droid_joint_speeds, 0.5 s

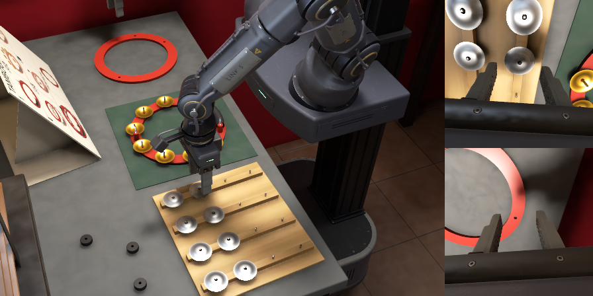R joints 20 27 -7 99 -21 47 -24, 430 -402 911, 0 0 -100, 21 -98 0, 44. L joints 15 33 9 113 -43 39 30, 416 258 860, 0 1 -100, 6 -100 -1, 56. Torso joints 528. Camera 681 1041 1766, -27 -66 -70, -93 37 0

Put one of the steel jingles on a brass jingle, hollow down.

[0.00, 0.00, 0.00, 0.00, 0.00, 0.00, 0.00, 0.60, 0.00, 0.14, -0.08, -0.01, -0.08, -0.15, 0.06, 0.49, 0.000]
